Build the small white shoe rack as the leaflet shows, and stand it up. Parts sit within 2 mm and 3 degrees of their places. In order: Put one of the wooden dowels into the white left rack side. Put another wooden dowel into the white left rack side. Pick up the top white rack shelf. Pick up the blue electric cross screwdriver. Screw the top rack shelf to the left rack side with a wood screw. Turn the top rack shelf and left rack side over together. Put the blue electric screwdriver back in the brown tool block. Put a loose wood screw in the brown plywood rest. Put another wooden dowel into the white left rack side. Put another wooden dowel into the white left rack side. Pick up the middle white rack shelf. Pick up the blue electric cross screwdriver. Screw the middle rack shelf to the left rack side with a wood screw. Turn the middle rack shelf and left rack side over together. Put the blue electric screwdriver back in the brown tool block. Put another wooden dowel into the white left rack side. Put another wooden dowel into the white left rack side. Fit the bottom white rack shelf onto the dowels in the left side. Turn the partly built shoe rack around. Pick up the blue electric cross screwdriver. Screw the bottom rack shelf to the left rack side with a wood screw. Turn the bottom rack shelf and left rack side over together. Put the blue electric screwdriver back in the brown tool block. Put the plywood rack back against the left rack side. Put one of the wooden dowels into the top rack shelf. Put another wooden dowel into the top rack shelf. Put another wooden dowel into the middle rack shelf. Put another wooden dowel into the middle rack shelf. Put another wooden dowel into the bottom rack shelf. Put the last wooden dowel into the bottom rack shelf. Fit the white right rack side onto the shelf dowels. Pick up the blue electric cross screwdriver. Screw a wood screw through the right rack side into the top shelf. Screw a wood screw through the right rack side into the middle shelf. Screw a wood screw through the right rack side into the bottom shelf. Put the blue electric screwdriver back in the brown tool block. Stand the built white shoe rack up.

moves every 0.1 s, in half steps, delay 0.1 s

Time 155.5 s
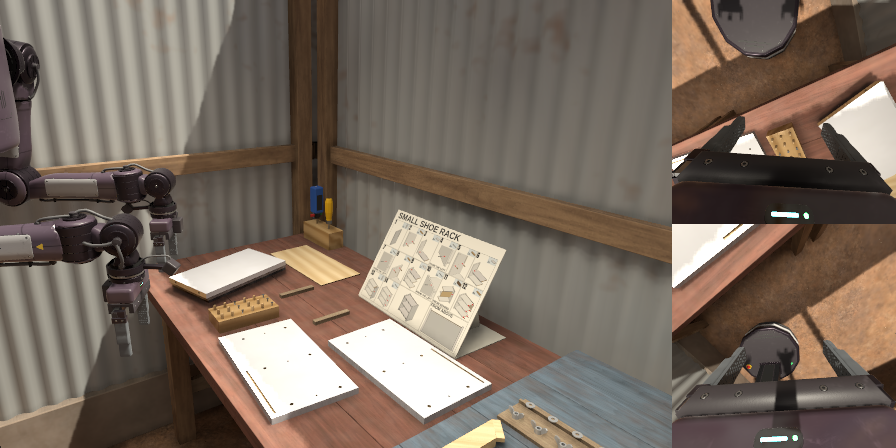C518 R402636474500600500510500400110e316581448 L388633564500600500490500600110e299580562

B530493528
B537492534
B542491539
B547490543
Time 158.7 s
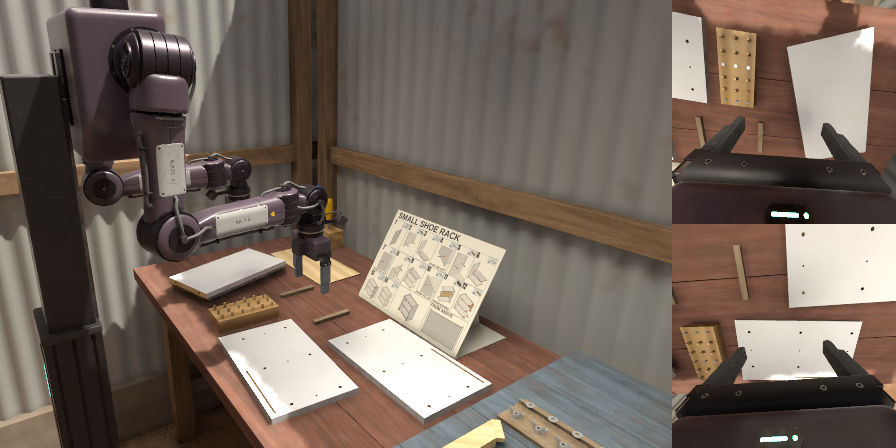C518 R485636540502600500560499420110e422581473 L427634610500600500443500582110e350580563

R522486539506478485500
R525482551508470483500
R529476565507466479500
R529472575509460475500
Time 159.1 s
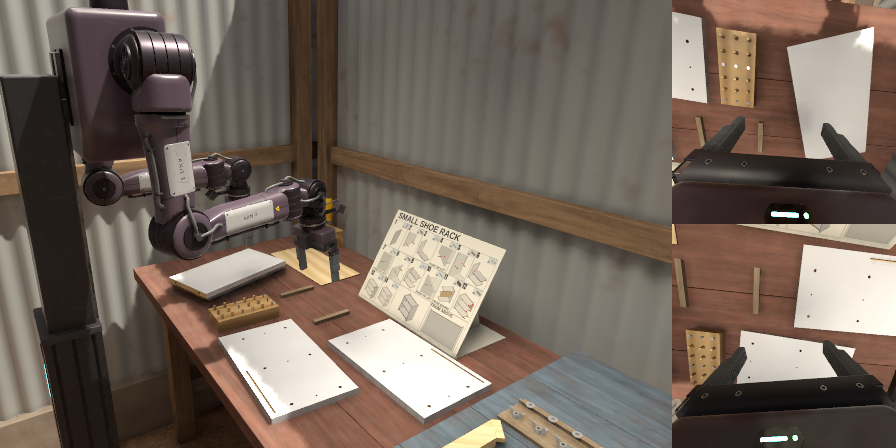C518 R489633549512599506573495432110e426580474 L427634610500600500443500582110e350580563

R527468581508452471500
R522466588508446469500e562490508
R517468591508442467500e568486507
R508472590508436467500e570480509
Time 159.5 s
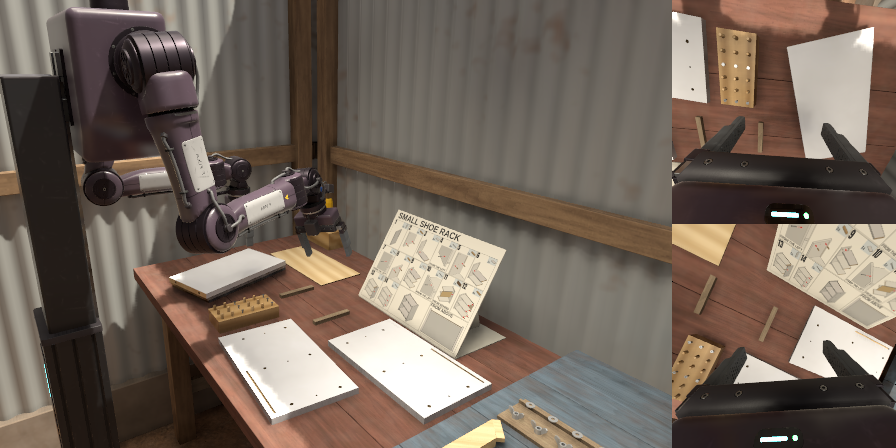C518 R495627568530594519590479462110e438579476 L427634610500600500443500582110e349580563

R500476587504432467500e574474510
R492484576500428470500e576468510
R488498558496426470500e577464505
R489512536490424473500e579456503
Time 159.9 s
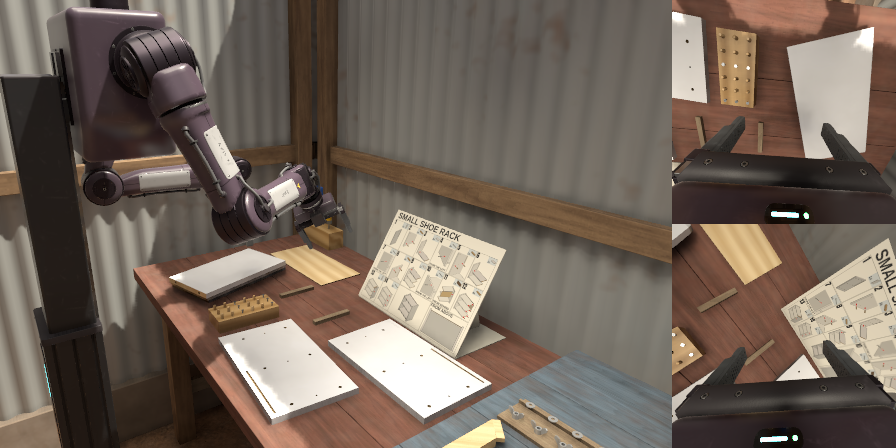C518 R495623586537585537590457510110e455573477 L427634610500600500443500582110e349580563

R493524511485426478500e579448501
R501524490481430480500e577440501
R511512480482436484500e573436502
R518486483486444486500e570430507
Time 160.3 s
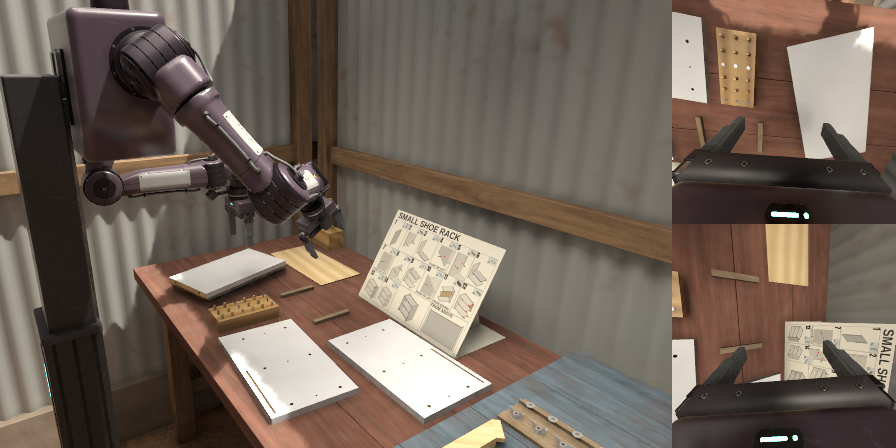C518 R495627587527585545558448563110e476559477 L427634610500600500443500582110e349580563

R521462493490454487500e564426509
R522448497492458487500e556424510
R521446491490462489500e549420507
R525446478488466489500e545418504
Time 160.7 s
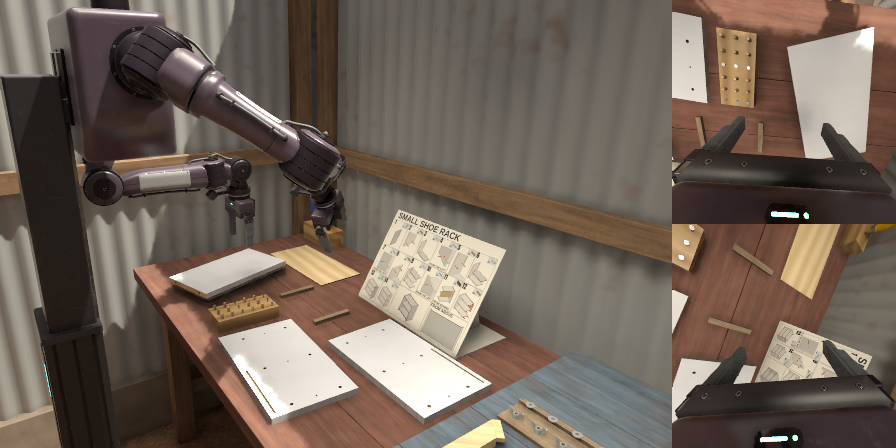C518 R500619586521586547532448580110e486546478 L427634610500600500443500582110e349580563

R531450463487470492500e540414498
R534452451483472492500e534412495
R538454442481476495500e525416492
R539454434479482497500e519420489
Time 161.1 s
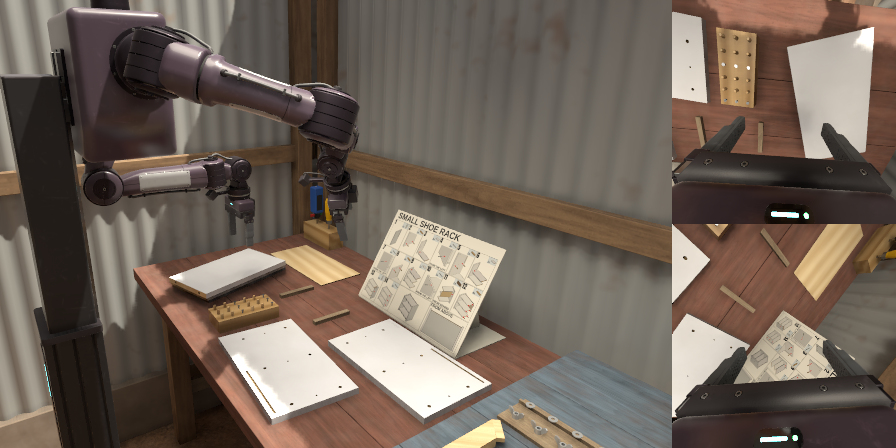C518 R509608576516590540507458590110e496523476 L427633610500600500443500582110e349580563

R540454426479488497500e514418484
R539454420478490499500e508422483
R539454414478494501500e504428483
R534452412480498503500e499434476
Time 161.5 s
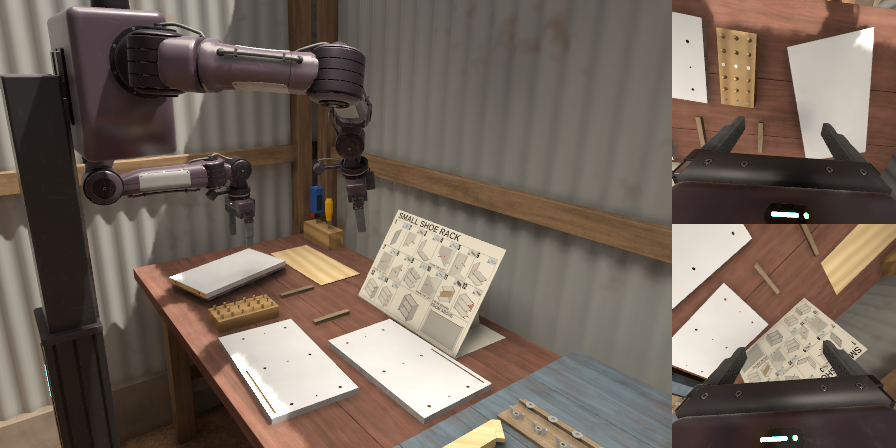C518 R517599561515595529500471596110e498510472 L427633610500600500443500582110e349580563

R530452413480500503500e495436476
R525452416482502504500e491438481
R519454419485506506500e489444477
R513456421485508506500e489454477
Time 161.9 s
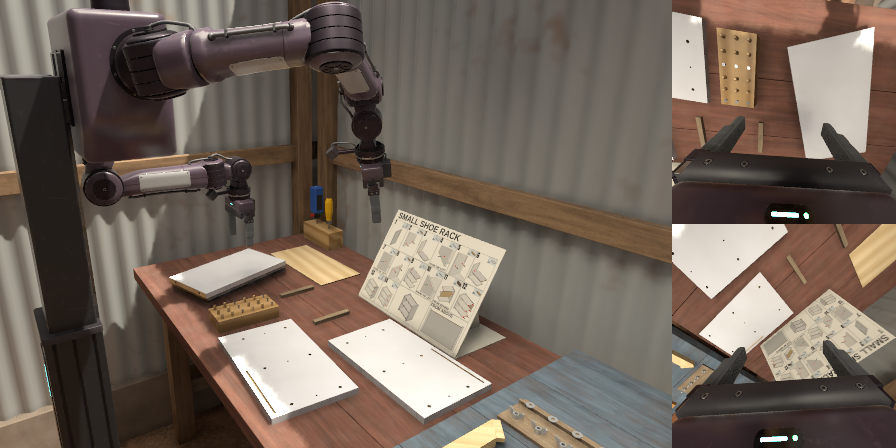C518 R524588540512598514502486599110e496492463 L427634610500600500443500582110e349580563

R508458426487508506500e487458480
R505462431489508508500e487464480
R499464437491508507500e487470482
R497468446491508507500e488474484
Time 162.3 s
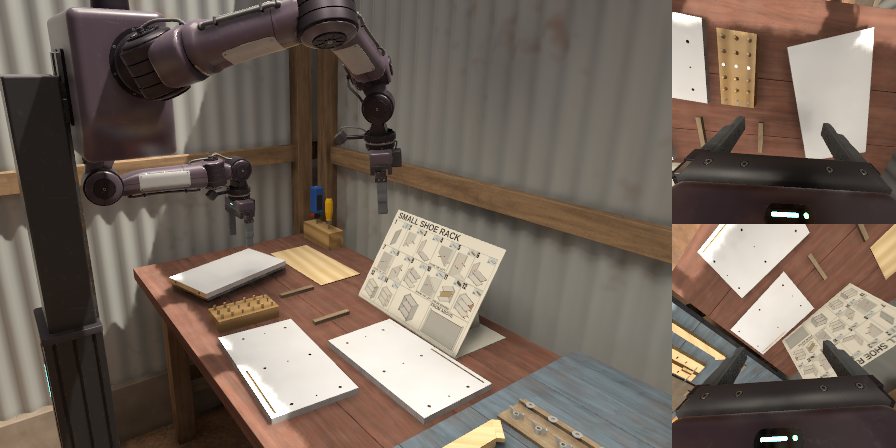C518 R526579524507600505509494599110e492484457 L427633610500600500443500582110e349580563

R495472452493508507500e488478488
R494474458495508507500e490482487
R493478467497506506500e490484489
R492484473497506505500e493488495
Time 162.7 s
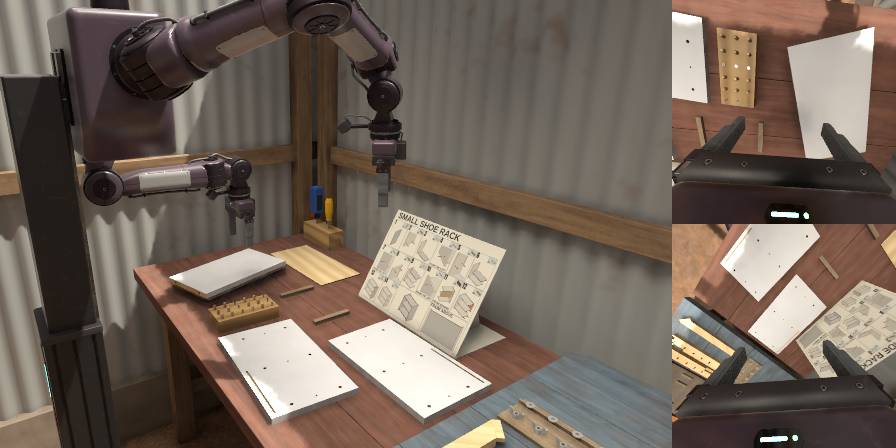C518 R525574515502600502515498599110e490480452 L427633610500600500443500582110e349580563

R493486479496504503500e495492497
R492490487498502502500e498494500
R493494493
hold
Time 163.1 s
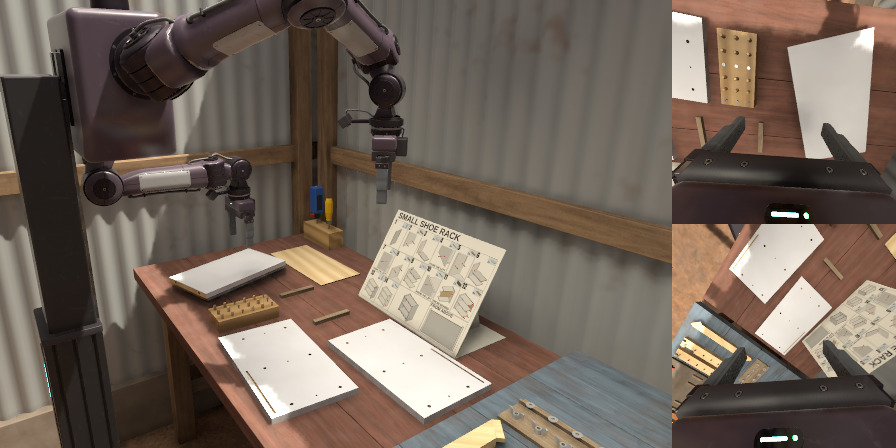C518 R524572512500600500517500599110e489479451 L427633610500600500443500582110e349580563

hold
R498498500
hold
R496496501
R494496501
R494496501
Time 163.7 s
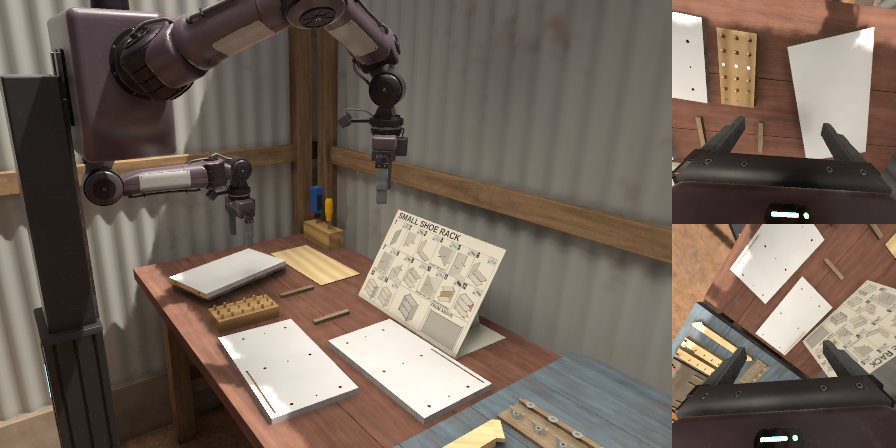C518 R524572512500600500517500599110e488479451 L427633610500600500443500582110e349580563

hold
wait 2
L500498500
L508496501502502498500
L520490501505506495500
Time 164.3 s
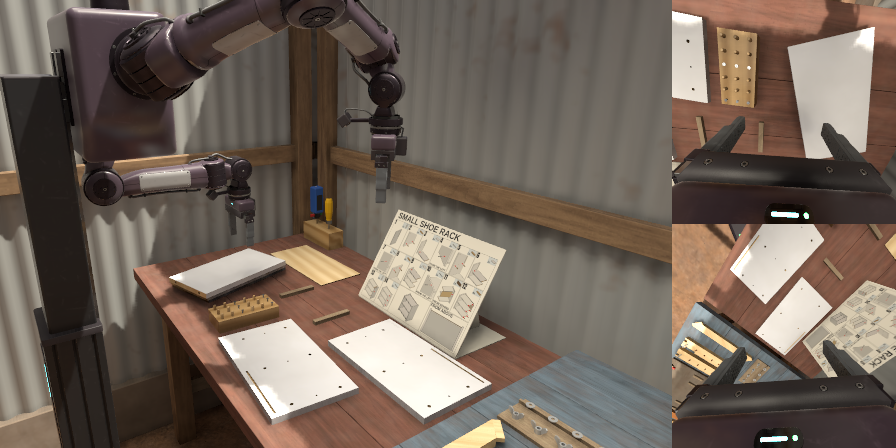C518 R524572512500600500517500599110e488479450 L428633610500600500443500582110e349580563

L533486502509510493500
L547482502511514492500
L556478498513518490500
L566472495514520488500
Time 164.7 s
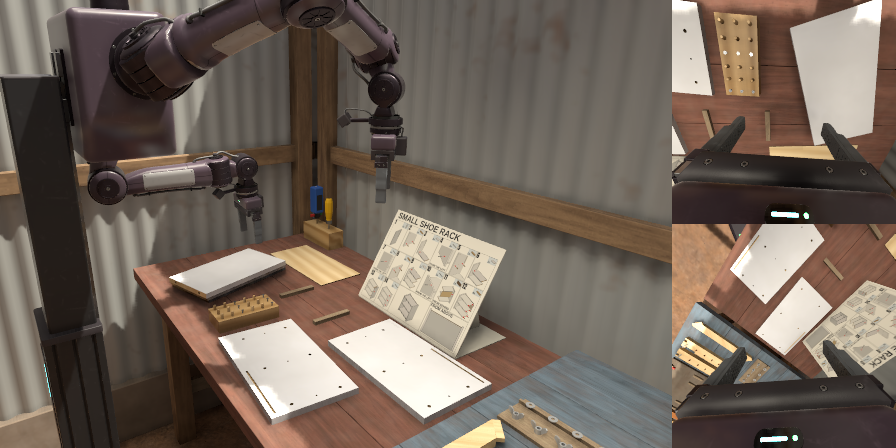C518 R524572512500600500517500599110e488479450 L437630610505600507450496587110e351580568

L573468490516522486500
L579464485518526483500
L580464479520530483500
L579464471520532483500
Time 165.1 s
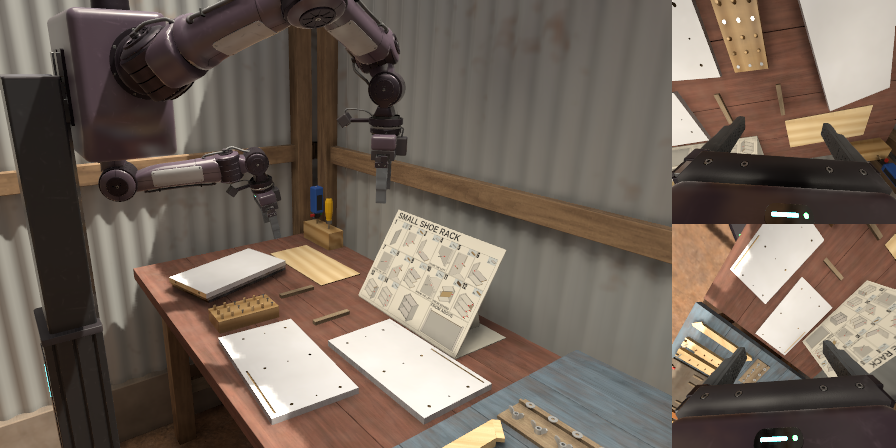C518 R524572512500600500517500599110e488479450 L456622607520596519469488594110e356580579

L576466465520534483500e528488555
L571472458520538483500e527484561
L560480453520540485500e527480563
L547490449518540487500e527478563
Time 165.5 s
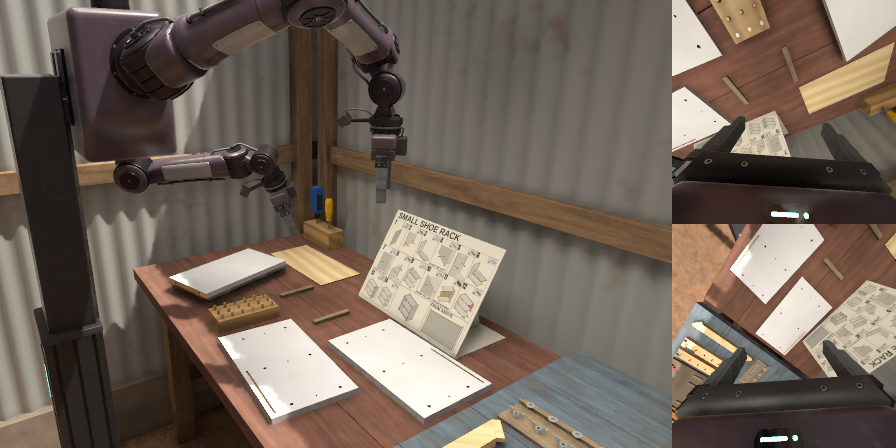C518 R524572512500600500517500599110e488478450 L472616598537589526493474596110e362576593

L532504451517542492500e525472565
L514518456518542496500e523466565
L497530464516542500500e521460566
L492530471512540502500e527454563
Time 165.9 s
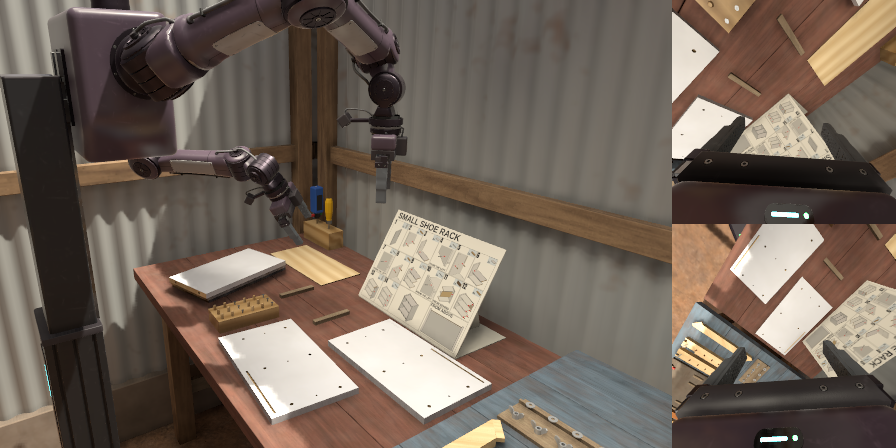C518 R524572512500600500517500599110e488479450 L477619589547584525518462591110e365571604

L510504470506538497500e540450557
L533474461499536490500e551448549
L536462457495532491500e556446543
L523464462494530497500e554440541
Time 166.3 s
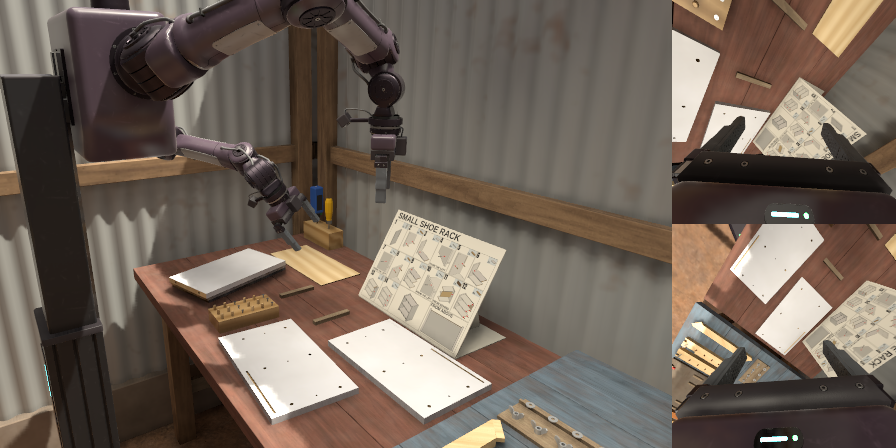C518 R524572512500600500517500599110e488479450 L481618581556581514541458581110e373560618

L510470472492526501500e550434538
L501476480488520504500e547428536
L492482487485514508500e543424532
L484486500484508514500e538424527
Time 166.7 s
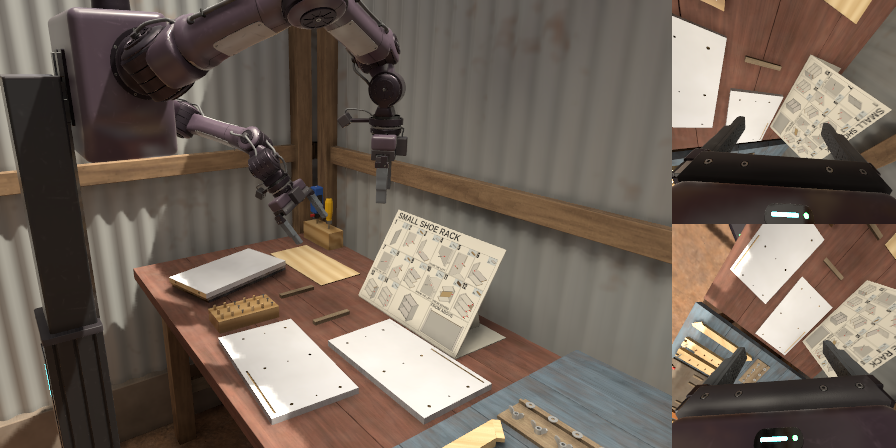C518 R524572512500600500517500599110e488479450 L483613575557582499555464575110e384545626

L475486511485502520500e535422521
L469488524487498524500e529422518
L464488535491494523500e524422515
L460488546493490525500e520422511
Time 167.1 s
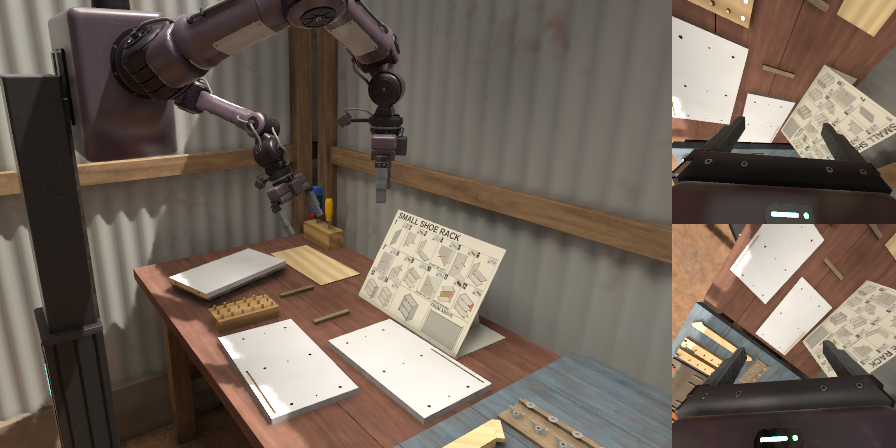C518 R524572512500600500517500599110e488479450 L477610580542590489559482579110e392524633

L455486553496486527500e515424508
L456480559498482527500e511430505
L456478559500478526500e506436503
L456476561501476524500e504442499
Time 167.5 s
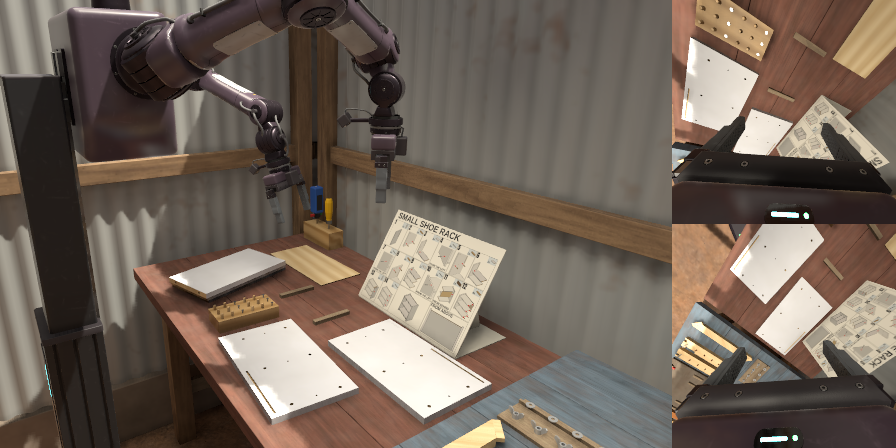C518 R524572512500600500517500599110e488479450 L469607591527596491552494585110e393512634

L456474559503476522500e504444497
L457472556503478522500e503448495
L462472550503478520500e503452494
L466472545504478516500e501460494
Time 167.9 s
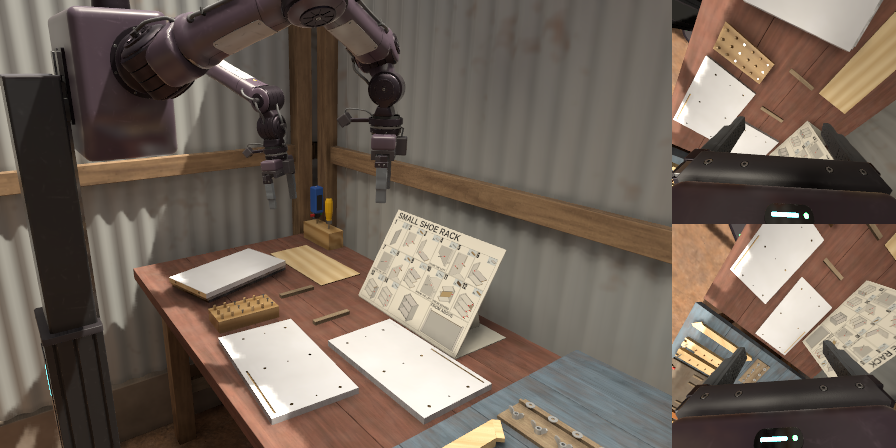C518 R524572512500600500517500599110e488478450 L460602604511599496536500593110e392499635

L469472539504480514500e501466494
L472478532502482512500e501470494
L477482525501486508500e497478496
L483484521503490506500e501486496
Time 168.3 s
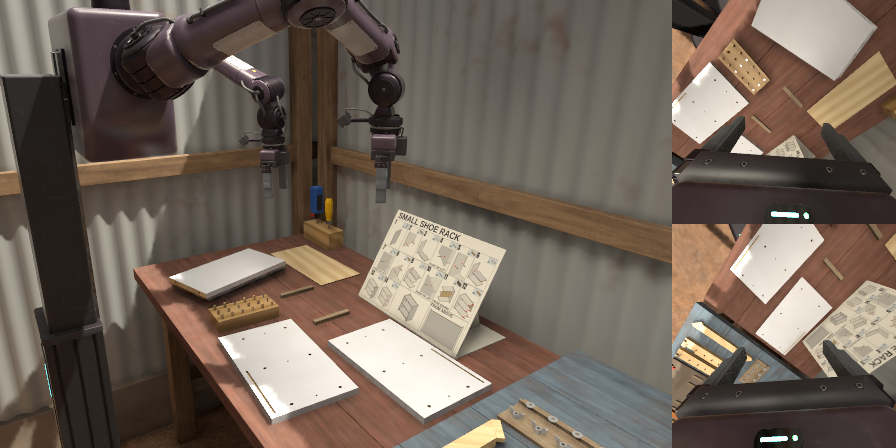C518 R524572512500600500517500599110e488479450 L454596612502600499521501598110e391490634

L486490514503492504500e503490495
L493494505e507496495
Le506502497
L498498500500500500500
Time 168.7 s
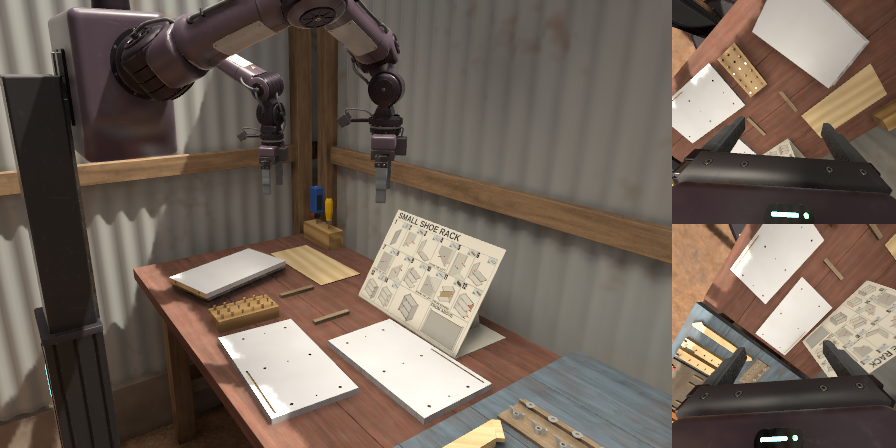C518 R524572512500600500517500599110e488479450 L453594614500600500517500598110e390488633

L496500501
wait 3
L494498501
hold
hold
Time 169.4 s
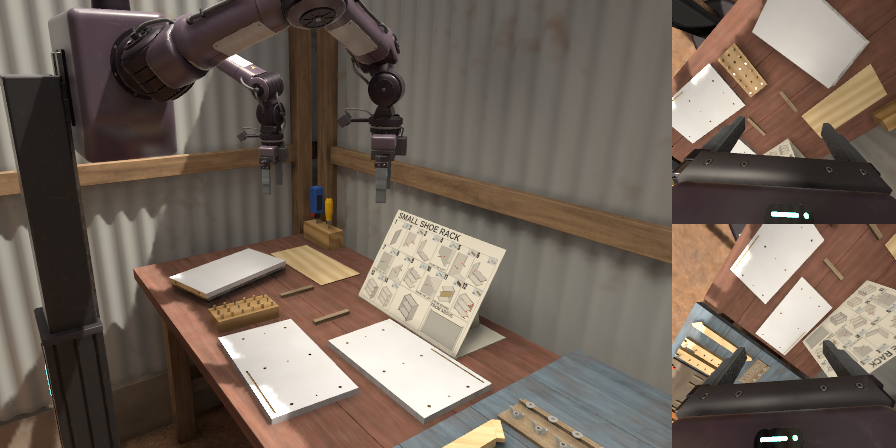C518 R524572512500600500517500599110e488479450 L452594614500600500517500598110e390488634

hold
hold
L496498499
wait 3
L482530474500500500460
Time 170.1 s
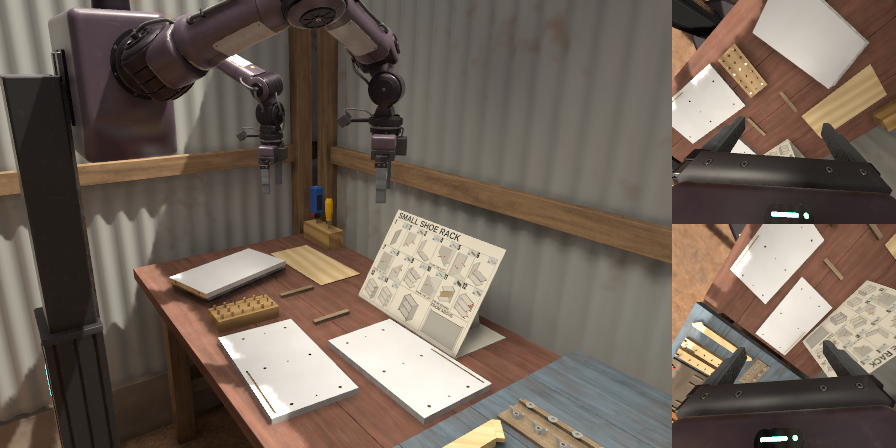C518 R524572512500600500517500599110e488479450 L452594614500600500517500598110e390488634

L467564448500502500460
L456584429500502500460
L453592422e522572499
L450596418500502498460
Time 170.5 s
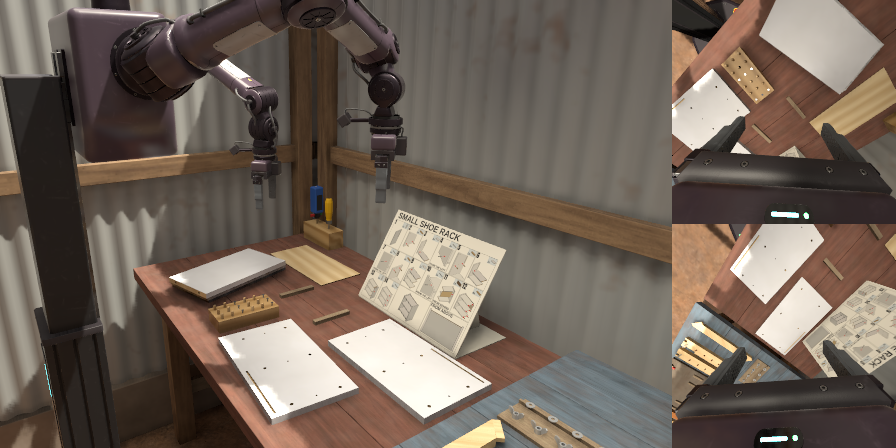C518 R524572512500600500517500599110e488479450 L445609602500600500518500598096e394499634

L450596418500504498460
L452596418500504500460
L450596418500502500460e528586472
L451594420e516596470
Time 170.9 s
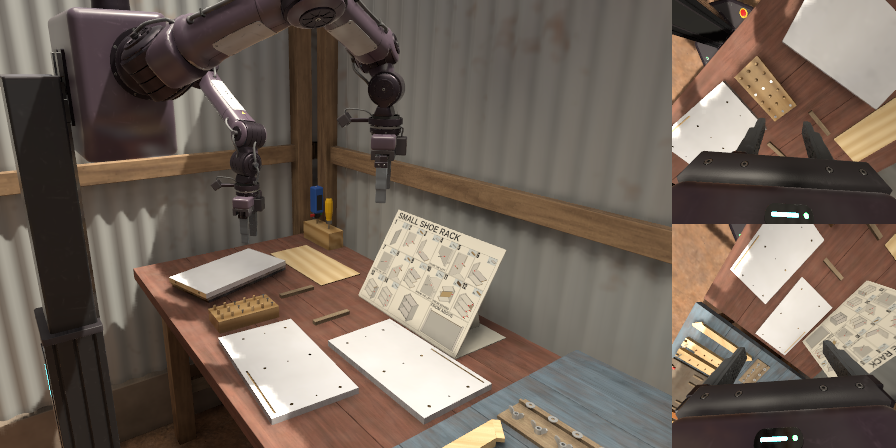C518 R524572512500600500517500599110e488479450 L436628586500600500520500598045e399512631

L451594422500502500500e515594462
L456586427e507588461
L460576433498502498500e497582462
L466562446e495562466
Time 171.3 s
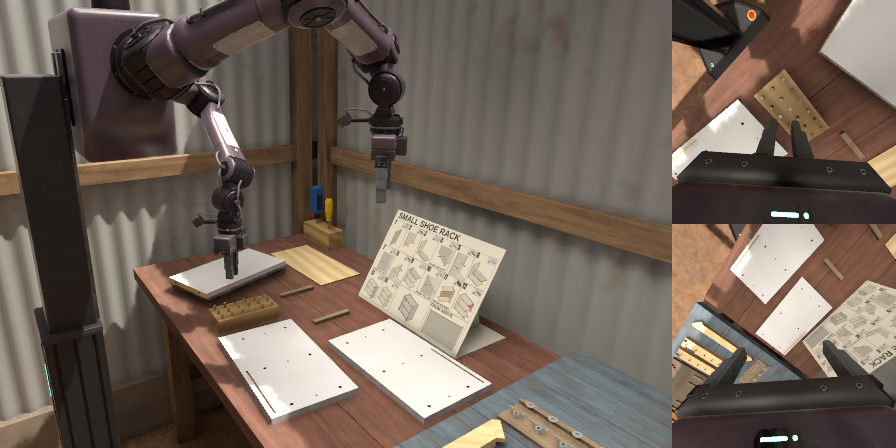C518 R524572512500600500517500599110e488479450 L426650567499600500521500598020e402537621

L472550461e500544470
L485540478e493538479
L493534493e482536488
L498528498500500500500e484526490
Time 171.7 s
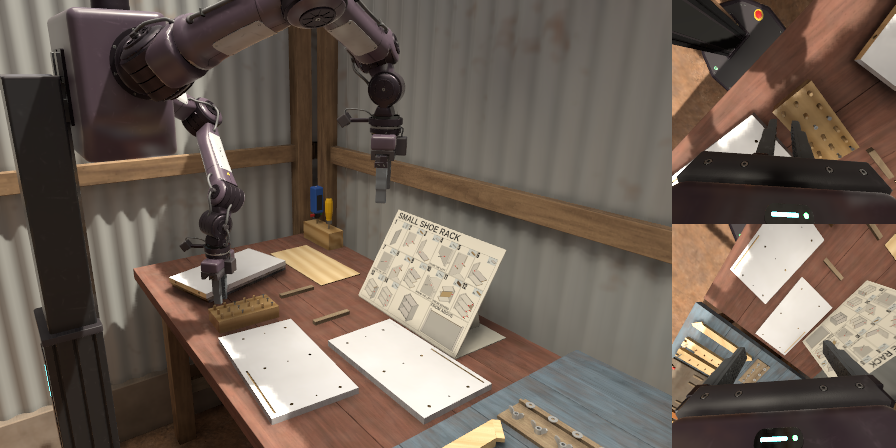C518 R524572511500600500517500599110e488479450 L421661560500600500522500598020e400546616

L496524501e494516489
L498514500
L498506500
hold
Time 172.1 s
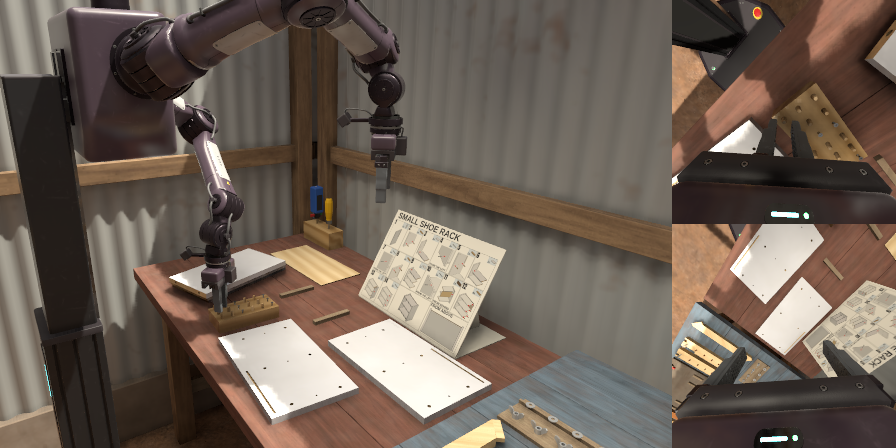C518 R524572512500600500517500599110e488478450 L421666560500600500522500598020e399548614

hold
hold
L498512500
L500526500
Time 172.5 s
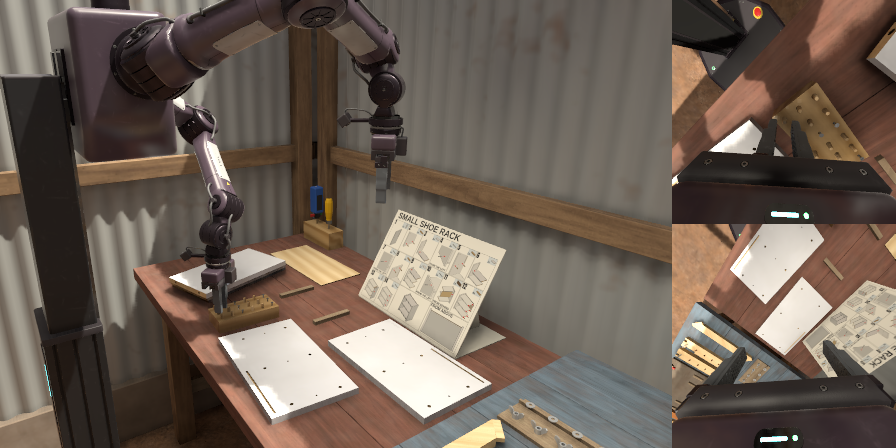C518 R524572512500600500517500599110e488478450 L421667560500600500522500598020e399549614

L498528500
L498522500
L498512500
hold
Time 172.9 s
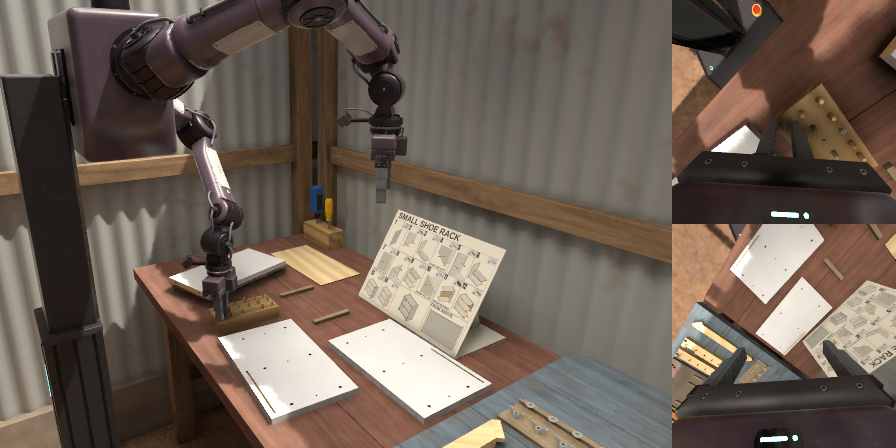C518 R524572512500600500517500599110e488478450 L421672559499600500522500598020e398552611

hold
L498498500500500500480
hold
hold
hold
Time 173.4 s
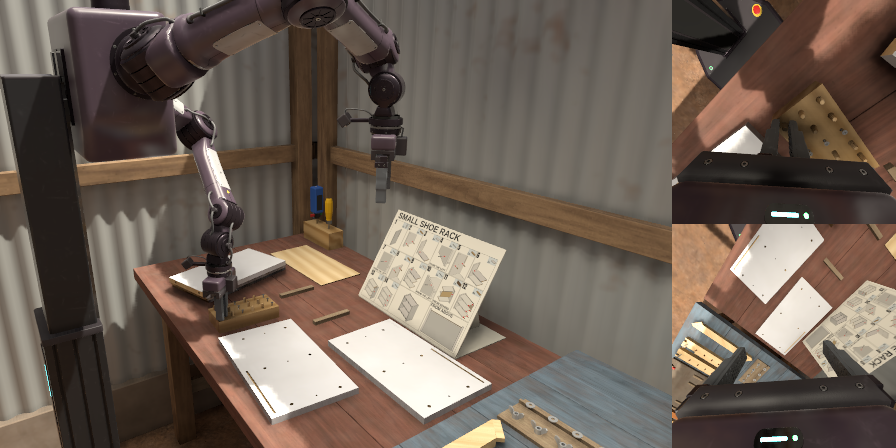C518 R524572512500600500517500599110e488478450 L421672560499600500522500598007e398552611

hold
hold
hold
hold
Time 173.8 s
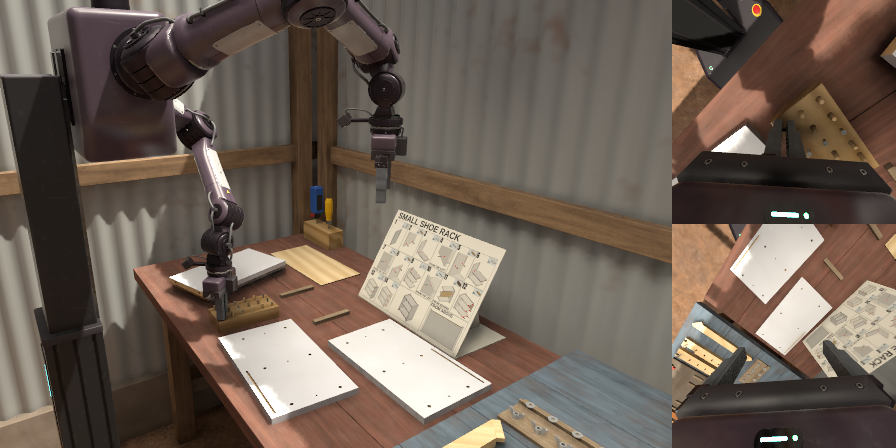C518 R524572512500600500517500599110e488478450 L421672560499600500522500598006e398552611

hold
hold
hold
hold
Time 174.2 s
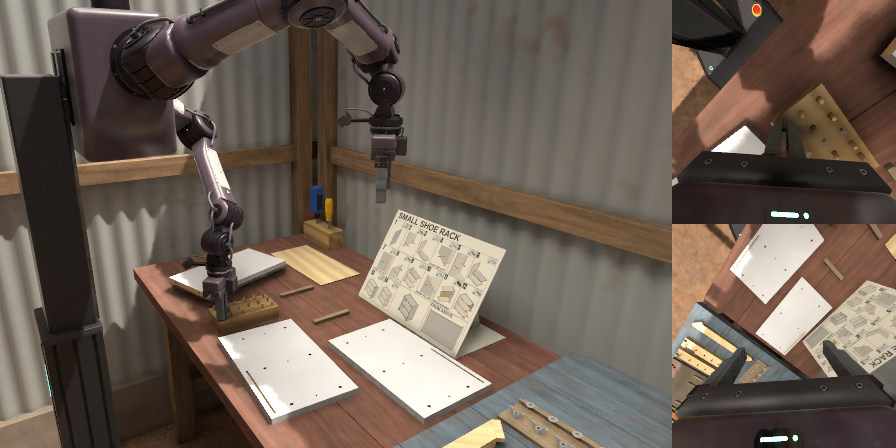C518 R524572512500600500517500599110e488478450 L421672560499600500522500598006e398552611

L498478500
L498458500
L500458498500496498500e504480516
L505468493500488500500e507488507
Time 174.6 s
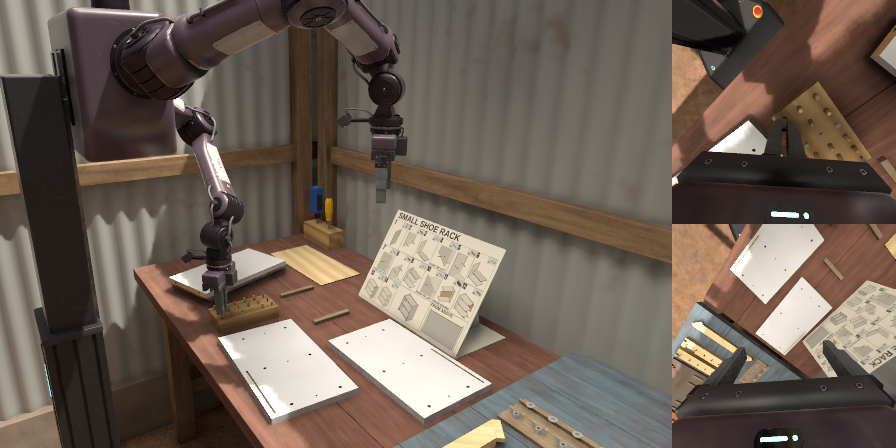C518 R524572512500600500517500599110e488478450 L422665559500600500521500598006e398548614

L514480484500476500500e505504493
L524490472500466500500e505516479
L533496463500458500500e508524467
L537498459500452500500e509526462
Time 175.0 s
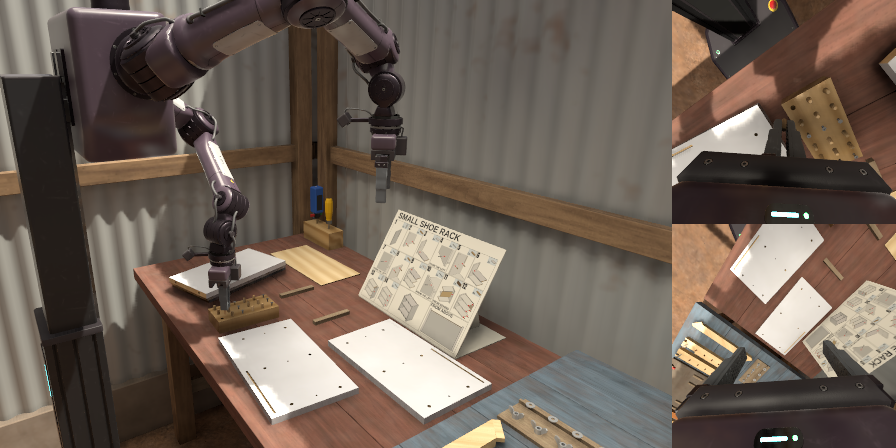C518 R524572512500600500517500599110e488479450 L426663555500600500501500600006e399550613

L535498459500452500500
L533498463500458500500
L528498468500464498500
L522498473500468498500
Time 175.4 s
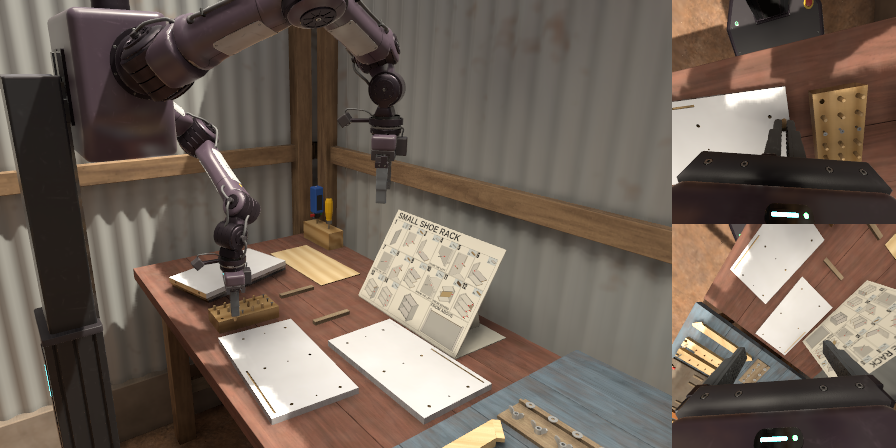C518 R524572511500600500517500599110e488479450 L434663546499600500467500594006e401555604

L519498479500474500500
L514500486500482500500
L507510491500490498500
L502520498
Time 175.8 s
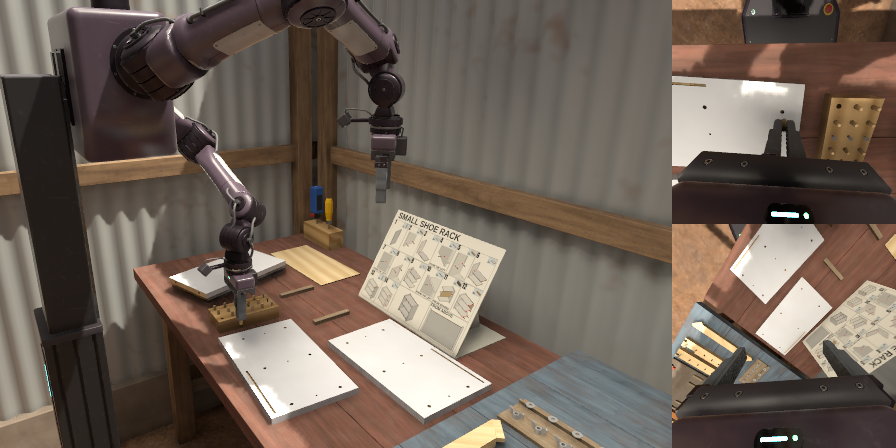C518 R524572512500600500517500599110e488478450 L438663542500600500451500587006e401558599

L498522500
L498520498500500500500
L496512501
Le508496497
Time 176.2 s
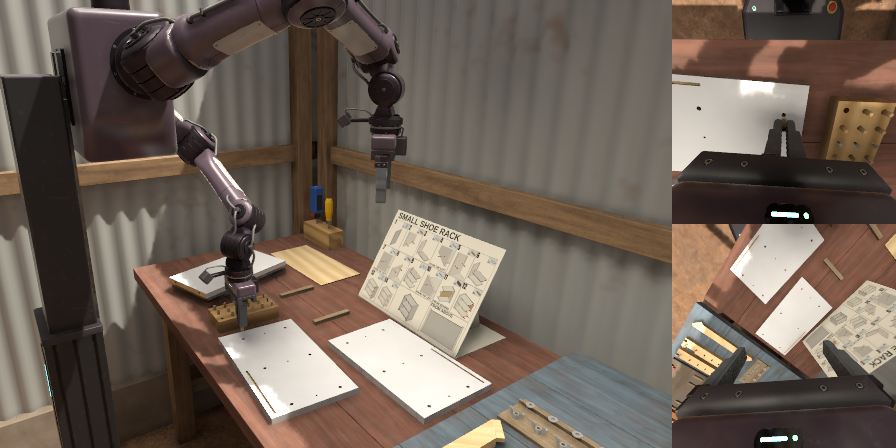C518 R524572512500600500517500599110e488478450 L439668542500600500450500587006e401560597

hold
hold
L498498500
hold
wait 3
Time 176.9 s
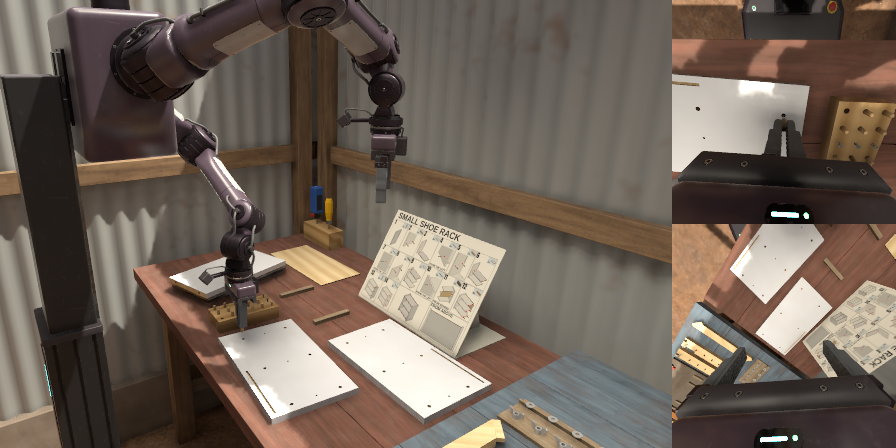C518 R524572512500600500517500599110e488478450 L439668542500600500450500587006e402560596

L498510500
L500520500
L500520498
L498516498
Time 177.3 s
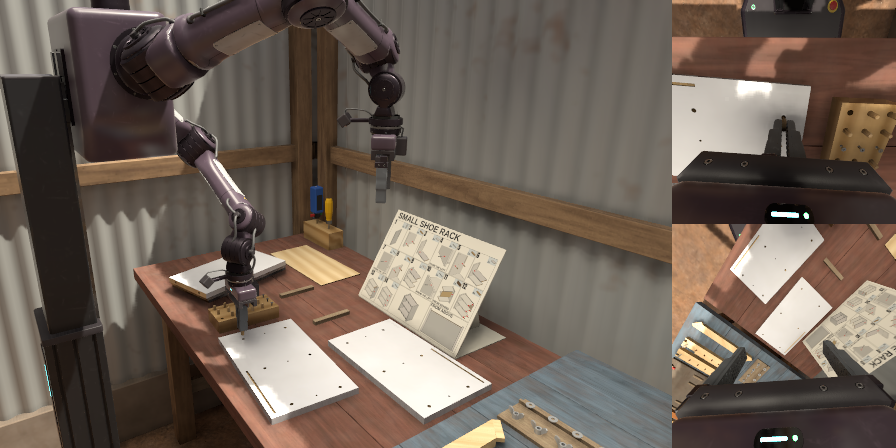C518 R524572512500600500517500599110e488478450 L439671542500600500451500587006e402561594

L496518501
L496516501
L498508500
L498502500
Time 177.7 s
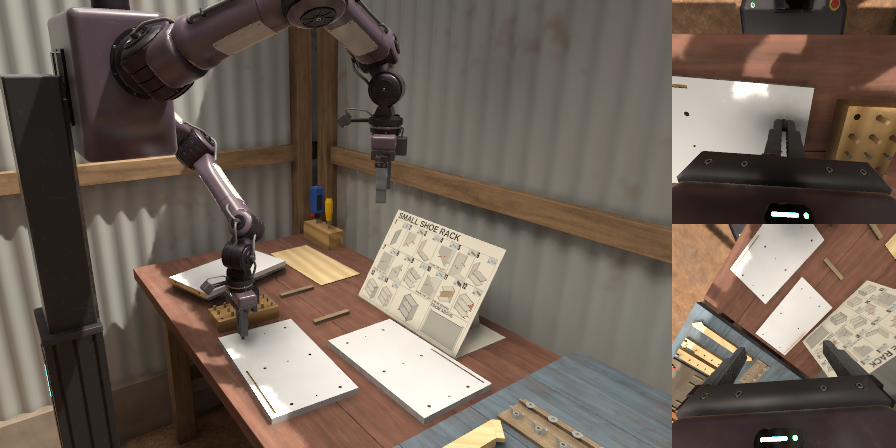C518 R524572512500600500517500599110e488478450 L439674542500600500451500587006e401562593

hold
hold
L498508500
L498516500
L498520500
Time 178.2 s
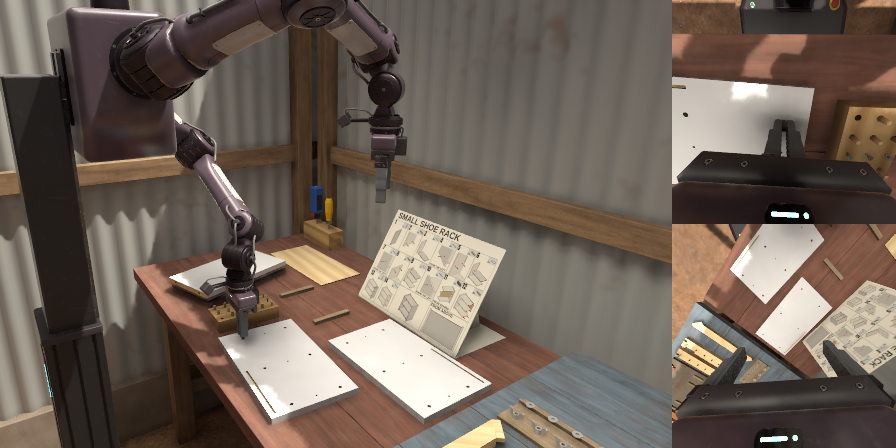C518 R524572512500600500517500599110e488478451 L439675542500600500451500587006e401562592

L498522500
L498520500
hold
hold
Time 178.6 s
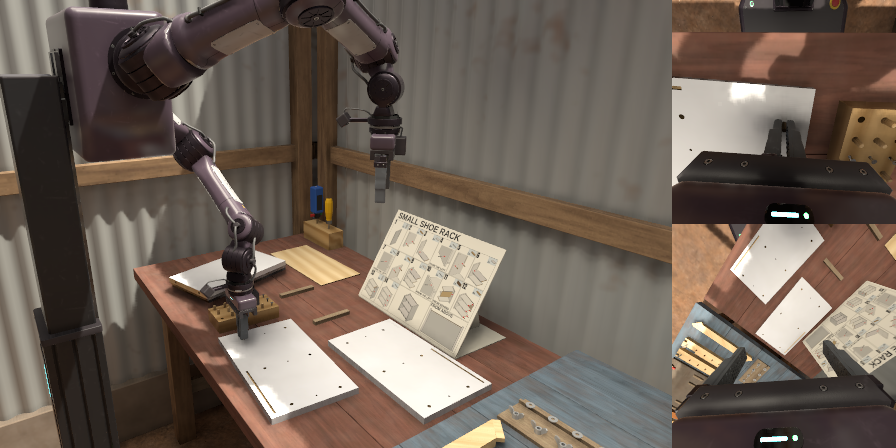C518 R524572512500600500517500599110e488478451 L439676542500600500451500587006e401562591

hold
L498506500
L498500500500498500514
hold
hold
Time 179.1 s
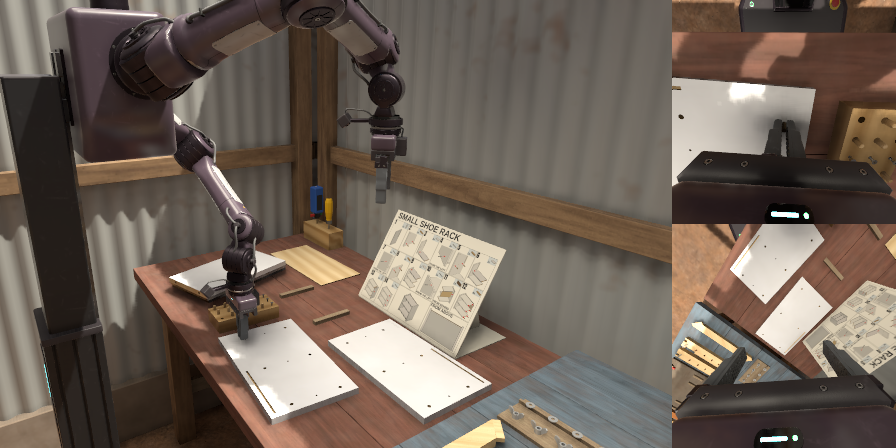C518 R524572512500600500517500599110e488479451 L439676542499600500450500587006e401563591

hold
hold
hold
L498494500
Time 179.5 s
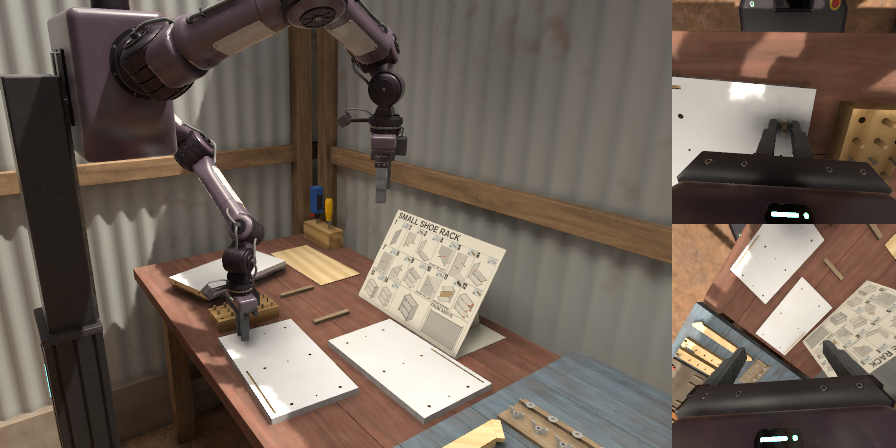C518 R524572512500600500517500599110e488478450 L439677542500600500450500587020e401563591

L496472501e506488515
L493452505e504482532
L477454523e490482548
L458464546500498500500e475484564
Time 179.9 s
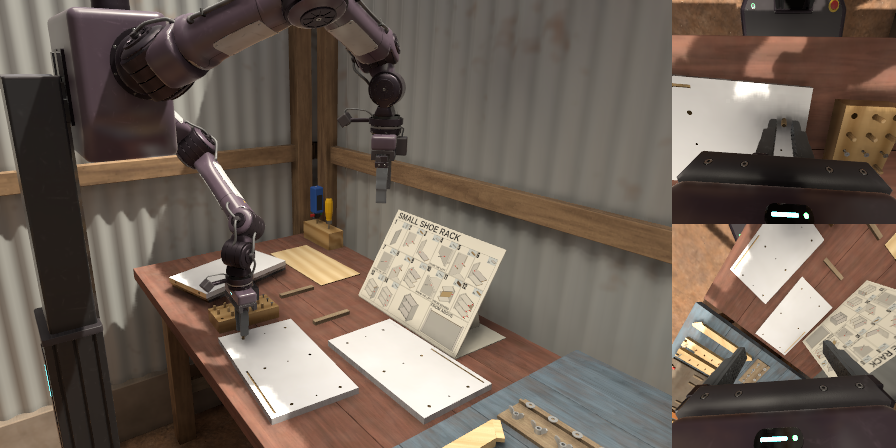C518 R524572512500600500517500599110e488478450 L438670542500600500450500587020e401560598

L443470566500496500500e460480578
L432470576500496500500e449474582
L435472572500496500500e448472574
L442478561e454474559
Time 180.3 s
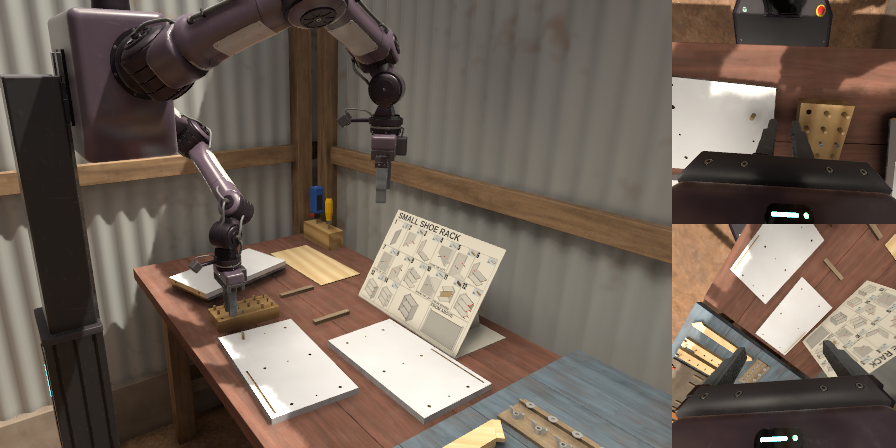C518 R524572512500600500517500599110e488478450 L426663557500600500448500585020e390554615

L456484546500498500500e463478541
L470492532
L484510516
L493524505
